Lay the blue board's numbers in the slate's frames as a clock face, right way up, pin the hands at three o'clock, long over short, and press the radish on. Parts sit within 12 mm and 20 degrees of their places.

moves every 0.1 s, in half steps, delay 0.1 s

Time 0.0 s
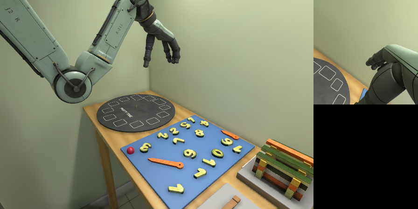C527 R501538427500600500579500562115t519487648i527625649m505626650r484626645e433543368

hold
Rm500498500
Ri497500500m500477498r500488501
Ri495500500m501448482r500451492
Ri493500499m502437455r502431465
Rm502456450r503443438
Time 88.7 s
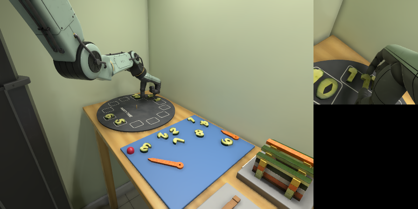C527 R490598468502600501582498557022t523528628i523584631m508553580r486550571e445524365

R501520502
R499516498500500500500
R500508500
hold
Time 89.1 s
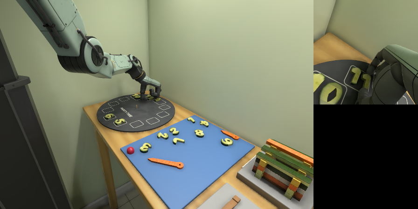C527 R490603469502600501586498551022t522528629i523584631m508553580r486550571e445522369

hold
Rt500501499i500498499
R499506498t500501500i500499500
R499504498t500499500i500501500
hold
R499500498t500498500i500501500
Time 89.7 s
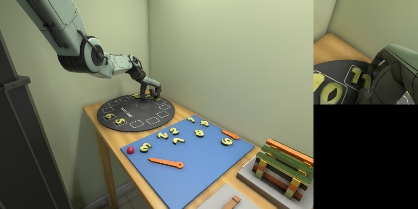C527 R490603469502600501586498551023t522527629i523585630m508553580r486550571e445522369

R499498498i500501500
R500490500t500496500i500503500
R500482500t499494503i499507502m500500503r500499503
R500474500t500496502i499505502m500500506r500499505
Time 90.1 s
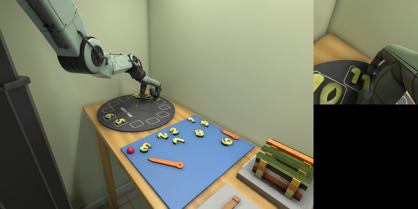C527 R490601469502600501586498551027t522524629i523588630m508553580r486550571e445522369

R501472496500498500500t500499501m500500507r500499506
R506470481500486500500m500500505r500500505
R514472459500474500500m500500503
R518478443500466500500i500499500m500500502r500500502
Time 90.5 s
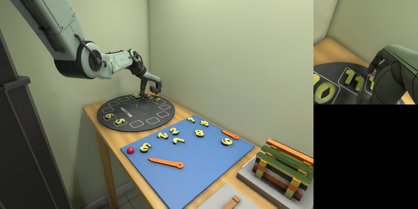C527 R491595466502600501582498557032t522521631i522592632m508552588r486549578e445524364

R520486436500460500500
R520490434501458502500
R520492436501458502500
R521496438498458501500
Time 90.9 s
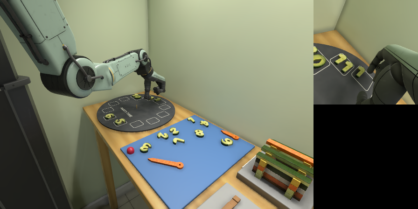C527 R495592452501600502561498579031t521521631i522591632m508552589r486549579e445531348

R521500438498458501500
R520500436500460500500
R520500436500458500500
R520500436498458501500
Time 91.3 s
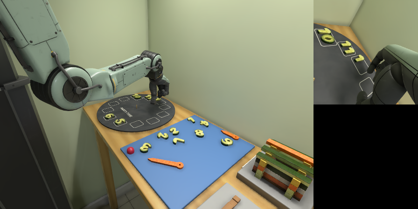C527 R500591438501600502533498594031t521521631i522591632m508552589r486549579e444533338

R520500436500458500500
R522500433500454500500
R523502425498450501500
R525502419498448501500
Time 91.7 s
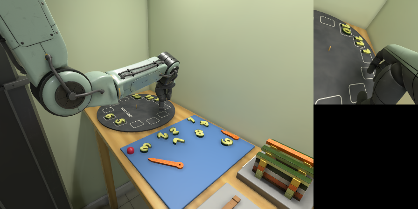C527 R504591424501600503499497600031t521521631i522591632m508552589r486549579e446534333

R528502414496444501500
R531502407496438501500
R531506405496436501500
R531514407496438501500
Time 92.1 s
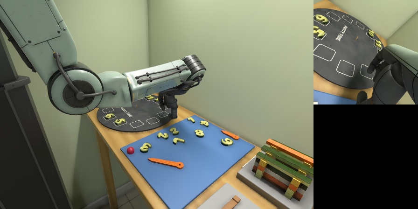C527 R510591404500600503456497590031t521521631i522591632m508552589r486549579e453533333

R526518417496446501500
R518518441496462501500
R510516467496478501500
R504508488
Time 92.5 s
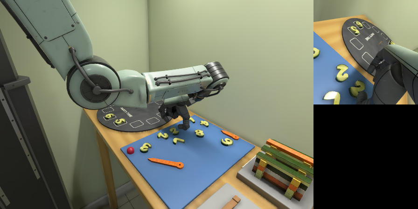C527 R515594389499600503430497571031t521521631i522591632m508552589r486549579e463530334

R501502497496498499500
hold
hold
R499518498
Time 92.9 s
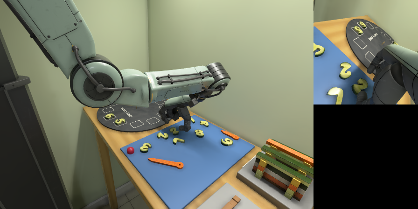C527 R515596388498600501427498568031t521521631i522591632m508552589r486549579e465529334

R501536497
R501536497
R500524500
R500512500
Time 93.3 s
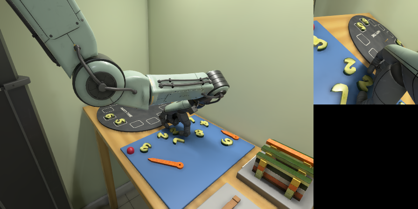C527 R516602387498600501427498568031t521521631i522591632m508552589r486549579e466529335

hold
hold
R500508500t500503498i500497498
R500510500t501505498i501495498
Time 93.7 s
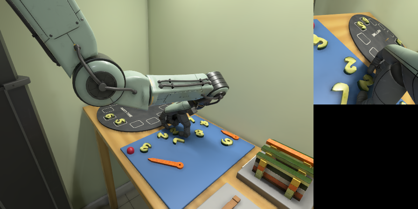C527 R516602388498600501427498568031t522522630i522591632m508552589r486549579e466529335

hold
Ri501495500
Rt500504501i500496501
Rt500500501i500500501
Rt500502500i500499500m500500498r500500499
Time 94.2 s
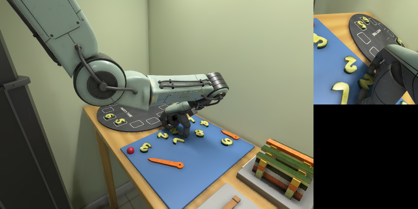C527 R516603388498600501427498568024t522526629i523585630m508552589r486549579e466529335

Rm500500496r500500496
Rt500503499i500497499
Ri500497500m500500496r500500496
Rm500500496r500500497
hold
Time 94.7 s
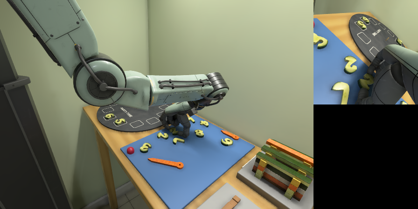C527 R516603388498600501427498568023t522527628i522585630m508552585r486549575e466529335

R499498498t500502500m500501497r500501498
R499492498
R498484501
R498476501
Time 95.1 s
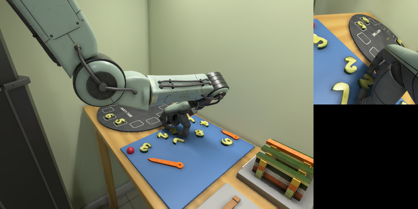C527 R516602387498600501427498568023t522527628i522585630m508553581r486549572e466529335

R500468500
R500464500
R500476500
hold
